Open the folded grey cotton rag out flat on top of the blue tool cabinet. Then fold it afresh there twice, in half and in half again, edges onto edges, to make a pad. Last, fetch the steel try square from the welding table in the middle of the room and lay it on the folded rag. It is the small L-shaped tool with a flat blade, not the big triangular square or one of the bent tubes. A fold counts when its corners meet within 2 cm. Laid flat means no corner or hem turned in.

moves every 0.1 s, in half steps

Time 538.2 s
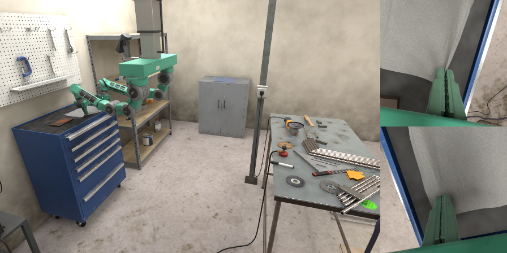C524 R293677750492597477405499532000e389635745 L276671699508597523594500467002e354636647

R503498500
R503486500
R501470499
R499458499
R499468501
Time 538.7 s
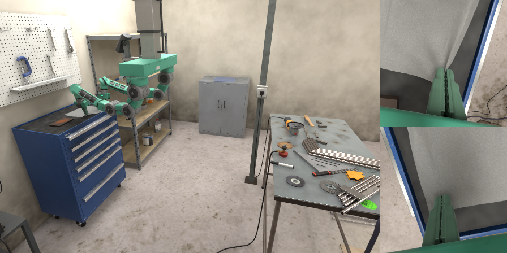C524 R294672750492597477405500532000e389633745 L276671699508597523594500467002e354636647

hold
hold
hold
hold
R507506498500498500524
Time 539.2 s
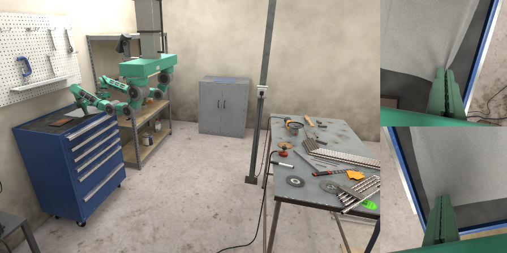C524 R294671750492597477405500532000e389632746 L276671699508597523594500467002e354636647

R513514498500496500527
R513518498
R508516500
R503514500
R500514500
